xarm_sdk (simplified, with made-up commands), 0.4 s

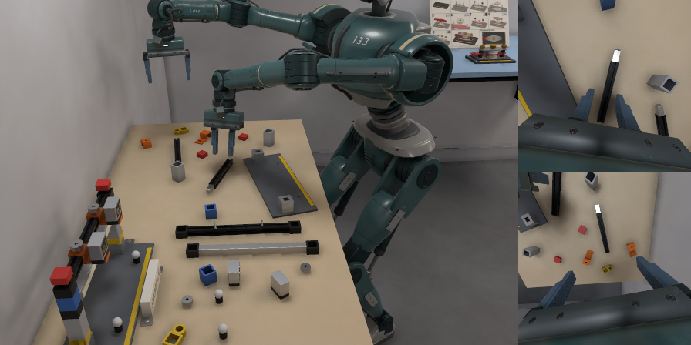R 567 -321 259, -1 1 -100, 98 -22 -1, 110. L 483 -73 94, 14 18 -97, 76 -64 -1, 38. Base. Camera 863 1089 734, -34 -79 -51, -92 40 -1
right.set_servo_cartesian([567.0, -321.0, 258.5, -179.4, -0.4, 77.5])
right.set_gripper_position(850)
left.set_servo_cartesian([483.4, -72.6, 93.7, -179.7, -13.4, 49.8])
left.set_gripper_position(293)
base.move(0.0, 0.0, 0.0)

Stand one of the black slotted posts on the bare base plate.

right.set_servo_cartesian([567.2, -321.2, 258.7, -179.4, -0.3, 77.5])
left.set_servo_cartesian([485.9, -92.0, 60.6, -179.9, -14.5, 49.3])
